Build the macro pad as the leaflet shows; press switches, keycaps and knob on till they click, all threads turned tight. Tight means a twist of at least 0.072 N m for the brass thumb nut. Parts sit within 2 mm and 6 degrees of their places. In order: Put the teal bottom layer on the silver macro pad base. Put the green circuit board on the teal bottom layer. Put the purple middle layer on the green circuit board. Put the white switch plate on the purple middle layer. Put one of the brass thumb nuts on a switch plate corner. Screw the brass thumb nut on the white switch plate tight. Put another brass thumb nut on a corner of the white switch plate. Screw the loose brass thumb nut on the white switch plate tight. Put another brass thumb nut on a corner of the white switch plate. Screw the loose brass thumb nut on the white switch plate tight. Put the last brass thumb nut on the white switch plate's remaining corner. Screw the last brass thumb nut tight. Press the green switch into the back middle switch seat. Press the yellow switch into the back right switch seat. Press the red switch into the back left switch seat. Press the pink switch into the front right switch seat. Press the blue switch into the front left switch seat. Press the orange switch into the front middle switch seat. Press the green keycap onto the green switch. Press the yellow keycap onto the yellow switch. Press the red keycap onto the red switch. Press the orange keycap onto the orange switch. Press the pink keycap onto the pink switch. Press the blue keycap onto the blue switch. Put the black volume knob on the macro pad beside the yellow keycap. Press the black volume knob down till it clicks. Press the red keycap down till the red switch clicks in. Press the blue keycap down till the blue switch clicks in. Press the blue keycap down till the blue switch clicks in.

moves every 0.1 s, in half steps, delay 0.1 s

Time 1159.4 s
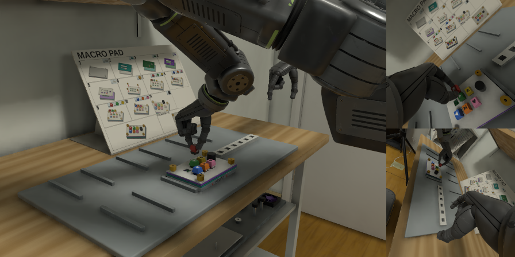C517 R564550496500600500404500471040t512503604i512575605m505537562r492534555l482532550e660510500 L501567436500600501578500438003t513472604i513450605m505463554r492467549l482468545e478479378

L485532471
L498524489
hold
hold
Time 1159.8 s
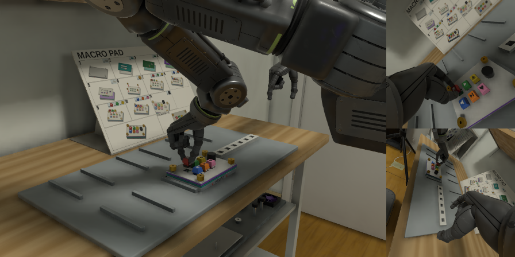C517 R564550497500600500404500471040t512503604i512575605m505537562r492534555l482532550e660510500 L499572431500600500578500438003t513472604i513450605m505463554r492467549l482468545e475484371

hold
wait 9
L500500498502500502500
L499502496503498505500
L499506496505498505500
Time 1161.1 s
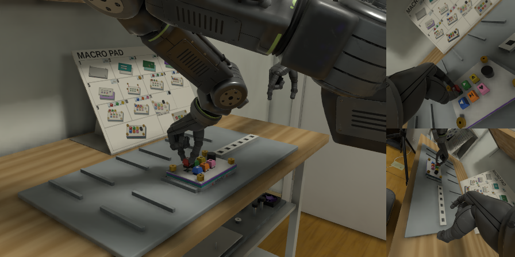C517 R564550496500600500404500471040t512503604i512575605m505537562r492534555l482532550e660510500 L499572431499600500578501438003t513472604i513450605m505463554r492467549l482468545e475484371

L501508496503498505500
L501508496
L500508498
L500508498
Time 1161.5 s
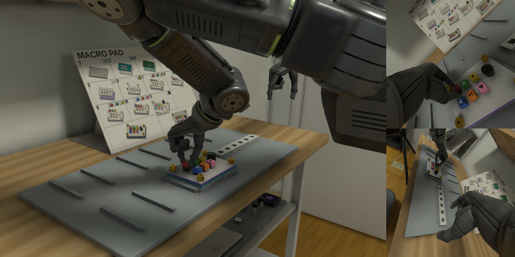C517 R564550496500600500404500471040t512503604i512575605m505537562r492534555l482532550e660510500 L498573431497600502579504439003t513472604i513450605m505463554r492467549l482468545e474486372

L500508498
L501506496
hold
L500498498
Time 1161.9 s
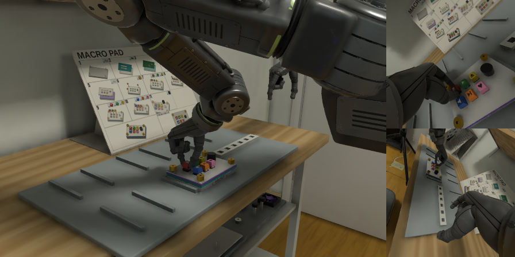C517 R565550496500600500404500471040t512503604i512575605m505537562r492534555l482532550e660510500 L498574431497600502579504439004t512472604i513450605m505463554r492467549l482468545e474487373

hold
hold
L500500498
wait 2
L500500498498500498500
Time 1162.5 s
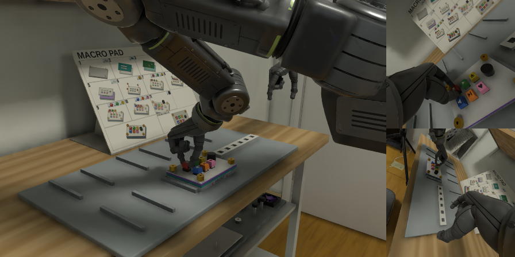C517 R564550496500600500404500471040t512503604i512575605m505537562r492534555l482532550e660510500 L498574431497600502579504439004t512472604i513450605m505463554r492467549l482468545e474487373

L500498498494498497500
L500498500495498495500
hold
L498500498498500498500
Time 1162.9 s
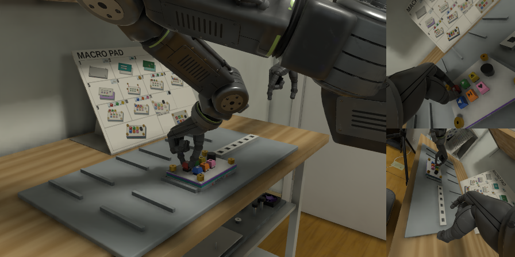C517 R564550496500600500404500471040t512503604i512575605m505537562r492534555l482532550e660510500 L498574431498600500579501439004t512472604i513450605m505463554r492467549l482468545e474486373

L499502496
L499504496
L500504498
L500504498
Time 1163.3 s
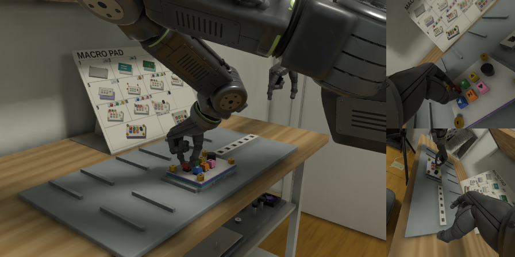C517 R564550496500600500404500471040t512503604i512575605m505537562r492534555l482532550e660510500 L498574431499600499579500439004t512472604i513450605m505463554r492467549l482468545e474486372

hold
L500502498
hold
hold
Lt501490497i502509497
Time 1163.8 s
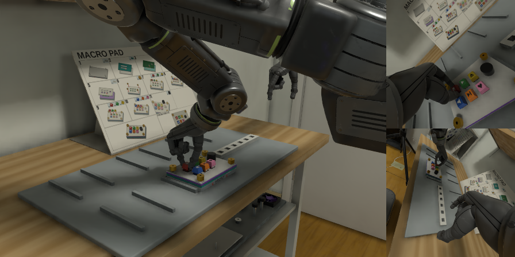C517 R564550496500600500404500471040t512503604i512575605m505537562r492534555l482532550e660510500 L498575431499600499579500439004t512472604i514450605m505463554r492467549l482468545e474487373

Lt501496499i501504499
Lt500501500i500499500
Lt500501500
Lt500501500i499499500
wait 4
L500494498
L500486498
L500474498
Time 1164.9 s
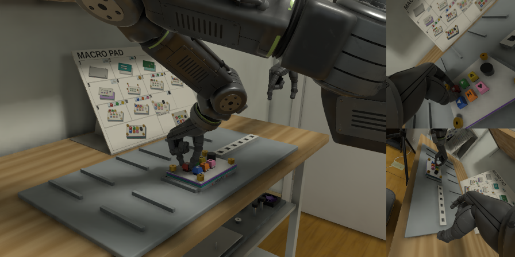C517 R564550496500600500404500471040t512503604i512575605m505537562r492534555l482532550e660510500 L498574431499600499579500439007t512475604i513448605m505463554r492467549l482468545e474487373

L501462496
L500458498
L501462496e510468490
L500474498e509476496
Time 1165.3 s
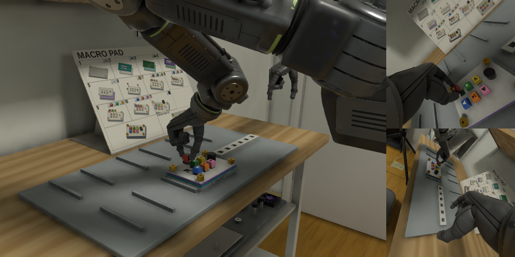C517 R564550496500600500404500471040t512503604i512575605m505537562r492534555l482532550e660510500 L498569431499600499579500439007t512475604i513448605m505463554r492467549l482468545e475483370

L500486498e504486499
Le502498500
hold
hold
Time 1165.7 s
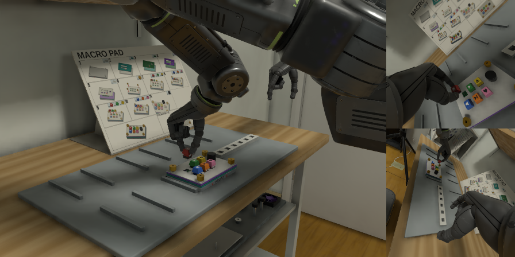C517 R564550496500600500404500471040t512503604i512575605m505537562r492534555l482532550e660510500 L498566431499600499579500439007t512475604i513448605m505463554r492467549l482468545e476480370

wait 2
Lt507496500i500495501m500501502
Lt529484495i500472500m499501520r500504508l500500501
Lt541469483i502451491m498477547r499492537l499500521
Lt535457470i509441477m497430544r495452551l492477541
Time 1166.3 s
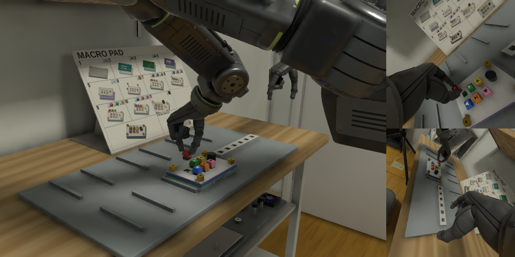C517 R564550496500600500404500471040t512503604i512575605m505537562r492534555l482532550e660510500 L498566431499600499579500439006t522471604i513440606m505465558r492468551l482468545e476480370

Lt511453463i507461480m499412516r493412526l483440532
Lt492464471i507481487m500432489r495422501l485433510
Lt492482484i503493493m501470484l489455492
Lt494495497i500503503r500489492l498483490
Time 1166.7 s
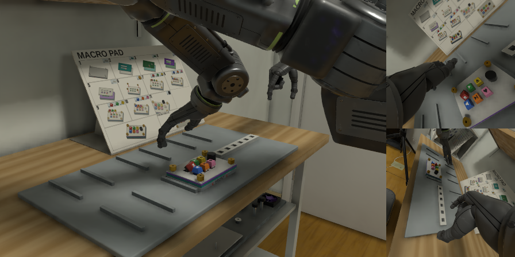C517 R564550496500600500404500471040t512503604i512575605m505537562r492534555l482532550e660510500 L498566431499600499579500439024t555420567i520384586m503383597r486394595l468419586e476480370

Lt499509506i494525518m499525513r500508506l500497497
Lt493521511i493555524m500569507r503550513l503524510
Lt484533509i495567515m501582480r505578489l511556500
Lt473539499i498551504m502559462r506568462l513561477
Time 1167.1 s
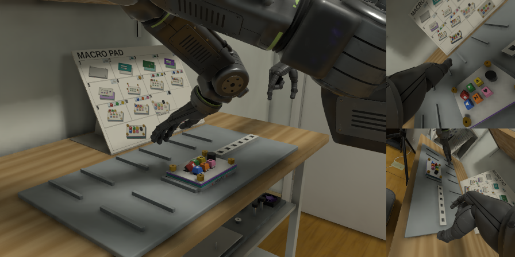C517 R564550496500600500404500471040t512503604i512575605m505537562r492534555l482532550e660510500 L498566431499600499579500439005t546422570i516405602m503404605r486398597l467407580e476480370

Lm502523467l509541466
Li500509498m501505486l504512474
Lt495507499i500502500m500502494l503501491
Lt498502499i500501500m500500495r500500495l501500495
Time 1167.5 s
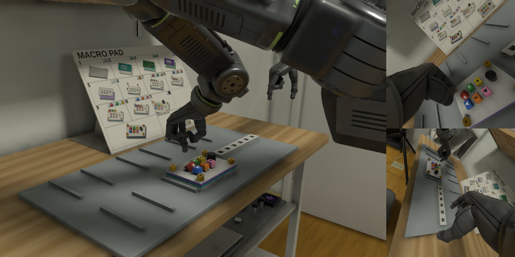C517 R564550496500600500404500471040t512503604i512575605m505537562r492534555l482532550e660510500 L498566431499600499579500439000t521459569i514455606m505463567r492466560l480468555e476480370

L500508498t498502498i501504499
L500516498502502500500t499501499i500503499
L500522498t498501499i500503499
L500522498502504500500
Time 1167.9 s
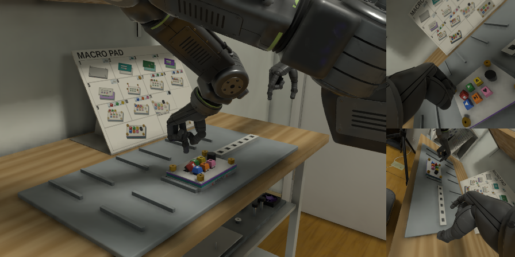C517 R564550496500600500404500471040t512503604i512575605m505537562r492534555l482532550e660510500 L498567431499600499579500439000t519462568i514459605m505463562r492466555l481468550e476481370

L500516498
hold
hold
hold
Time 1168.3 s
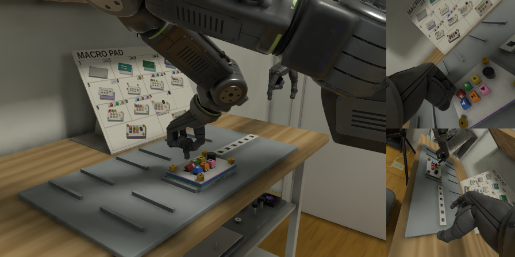C517 R564550496500600500404500471040t512503604i512575605m505537562r492534555l482532550e660510500 L498570431499600500578500438000t517463568i515461604m505463562r492466555l481468550e475484370

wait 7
L507500493
L515500487
L520500483
L520502481
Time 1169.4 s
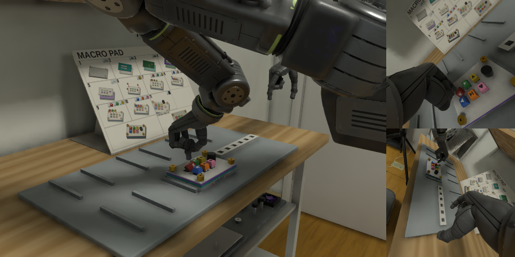C517 R564550496500600500404500471040t512503604i512575605m505537562r492534555l482532550e660510500 L500571430499600500578500438000t517463568i515461604m505463562r492466555l481468550e475484371

L517506485
L513512488
L507512493
hold
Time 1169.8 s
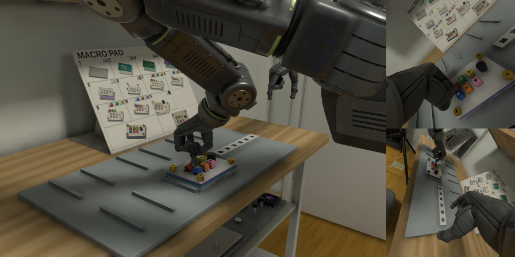C517 R564550496500600500404500471040t512503604i512575605m505537562r492534555l482532550e660510500 L502572428499600500578501438000t517463568i515461604m505463562r492466555l481468550e474485371

hold
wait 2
L498498498
L494498499e502494498
L491498502e500492498
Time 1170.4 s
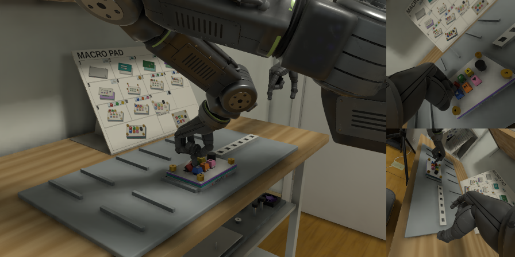C517 R564550496500600500404500471040t512503604i512575605m505537562r492534555l482532550e660510500 L502572428499600500578500438000t517463568i515461604m505463562r492466555l481468550e474486372

L491500504e498494498
L491498504e500496498
L489498502
L492498500
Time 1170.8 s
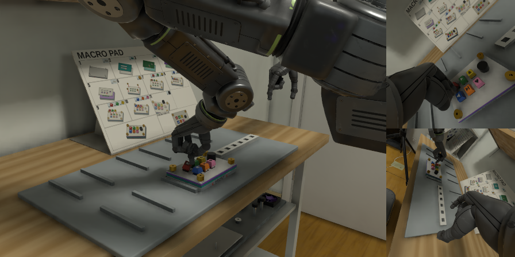C517 R564550496500600500404500471040t512503604i512575605m505537562r492534555l482532550e660510500 L501573429499600500578500438000t517463568i515461604m505463562r492466555l481468550e474485371

hold
hold
hold
hold
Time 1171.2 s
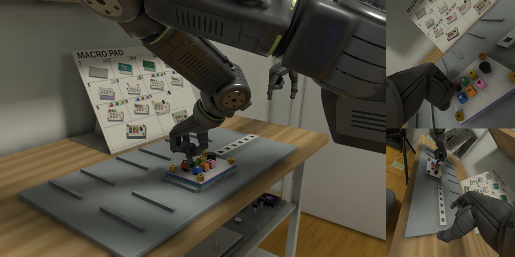C517 R564550496500600500404500471040t512503604i512575605m505537562r492534555l482532550e660510500 L500572429499600500578500438000t517463567i515461604m505463562r492466555l481468550e474485371

L503494496
L505488495
L500476498
L494466501
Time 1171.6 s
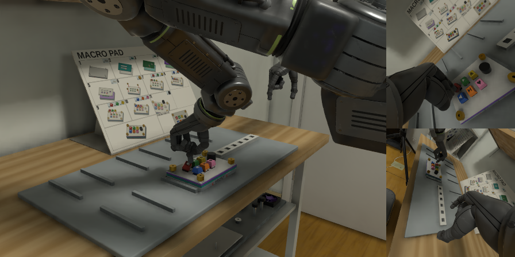C517 R564550496500600500404500471040t512503604i512575605m505537562r492534555l482532550e660510500 L500571429499600500578501438000t517463567i515461604m505463562r492466555l481468550e474485371

L489460506
L487462506
L489472504e507476487
hold
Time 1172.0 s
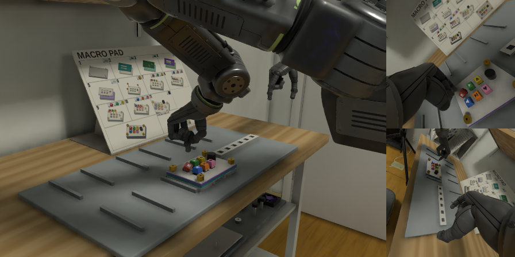C517 R564550496500600500404500471040t512503604i512575605m505537562r492534555l482532550e660510500 L498565430499600500578501438000t517463567i515461604m505463562r492466555l481468550e475481368

hold
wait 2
Lt500500502i499496501
Lt500502514i499487503
Lt497516532i497469504
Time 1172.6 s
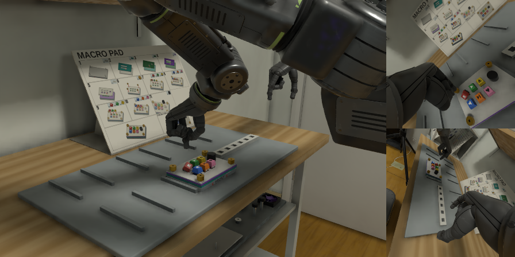C517 R564550496500600500404500471040t512503604i512575605m505537562r492534555l482532550e660510500 L498564430499600500578500438000t517463568i514460605m505463562r492466555l481468550e476479367

Lt494539534i497460501l501500500
Lt496543523i499463498
hold
Lt500516499i501488497
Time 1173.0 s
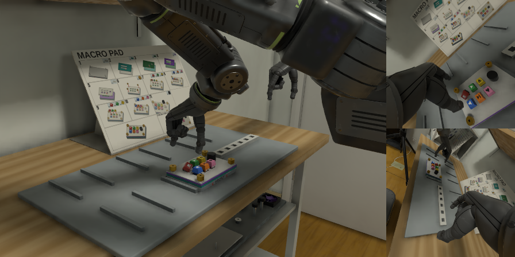C517 R564550496500600500404500471040t512503604i512575605m505537562r492534555l482532550e660510500 L498564430499600500578500438046t513500605i512419606m505463562r492466555l482468550e476479367

Lt500507498
hold
hold
Lt500501500i500499500l500499500
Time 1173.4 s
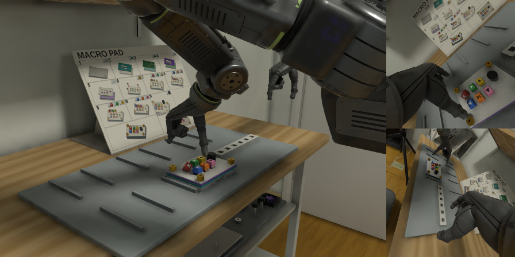C517 R564550496500600500404500471040t512503604i512575605m505537562r492534555l482532550e660510500 L498564430499600500578500438060t513510603i513412604m505463562r492466555l482468550e476479367

hold
hold
hold
L503502496506510501500t500497501i500504501
L503504494510524500500t500491501i500509501e486526457
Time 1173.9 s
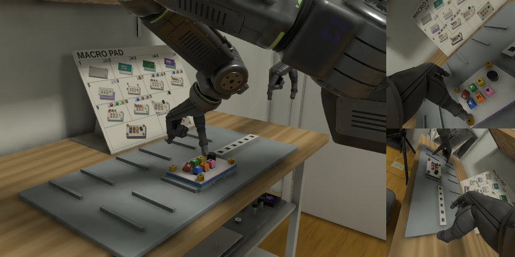C517 R564550496500600500404500471040t512503604i512575605m505537562r492534555l482532550e660510500 L498564430499600500578501438061t513511603i513412604m505463562r492466555l482467550e476479367

L502506490518540502500t500489501i500512501e479554420
L500506488522552504500t500489500i500508499e477578388
L503508484527558509500t500489500e484586373
L503508484526560511500t500488500i500506499e498586373
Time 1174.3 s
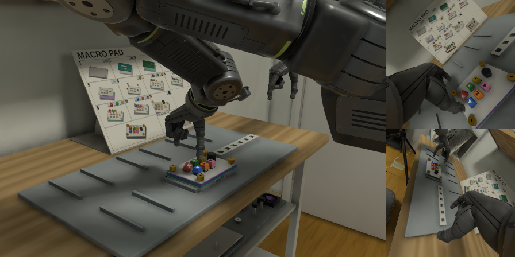C517 R564550496500600500404500471040t512503604i512575605m505537562r492534555l482532550e660510500 L498565430499600510561508421041t513498604i513426606m505463562r492466555l482467550e473486356

L503510484528560514500t500487500i500510500e512582378
L503510486528560516500t500489500i500513500e521576384
L500510488527560520500t500490500i500512500e526566399
L501510486526560521500t500492500i500505500e528550418
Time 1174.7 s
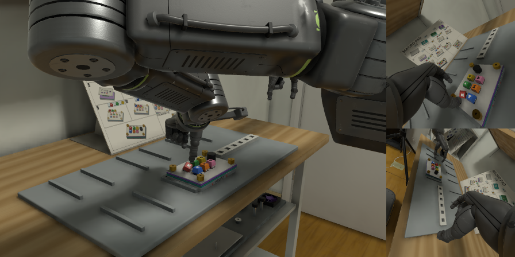C517 R564550496500600500404500471040t512503604i512575605m505537562r492534555l482532550e660510500 L499567428498597526529525408022t513484605i513437605m505463562r492466555l482467550e473500336

L501510486526560523500t500498500i500505500
L503510486526558525500t500497500i500504500
L505510487525558527500t500497499i500505499
L504510489525554527500t501485496i502515496m500500498r500500498l501500498
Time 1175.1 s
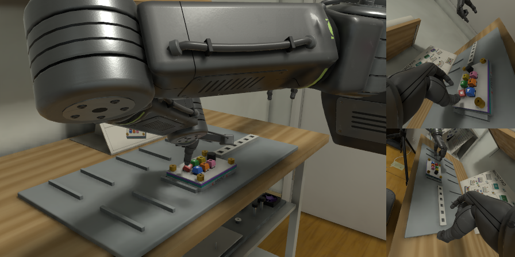C517 R564550496500600500404500471040t512503604i512575605m505537562r492534555l482532550e660510500 L499568427496591541491541409014t513479605i513443605m505463562r492466555l482467550e478507323

L502510488521546527500t500499500i500502500m500500501r500500501l501500500
L502508490516536522500t500493498i501507498m500500499r500500499l500500499
L502506492509522514500t499506502i498492502m500500501r500500501l500500501
L501502496i499494501
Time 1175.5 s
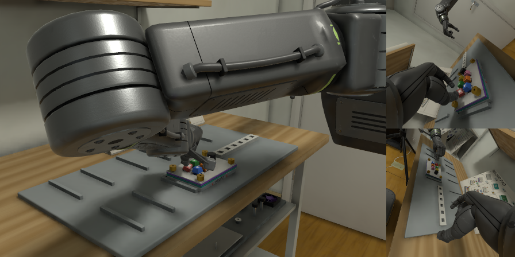C517 R564550496500600500404500471040t512503604i512575605m505537562r492534555l482532550e660510500 L499570426495585553462548421003t513472603i514451604m505463562r492466555l482467549e481512318

hold
hold
hold
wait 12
L501506504
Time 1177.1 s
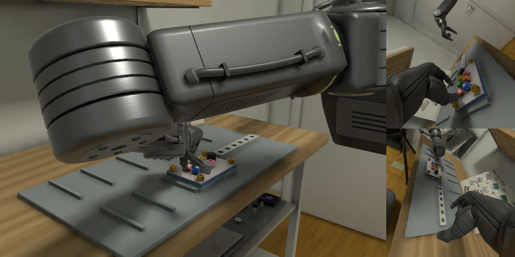C517 R564550496500600500404500471040t512503604i512575605m505537562r492534555l482532550e660510500 L499570426495584554459548422011t512477605i513444605m505463562r492466555l482467550e481513318

L502514511500500502500
L501520515
L499522514
L500518510
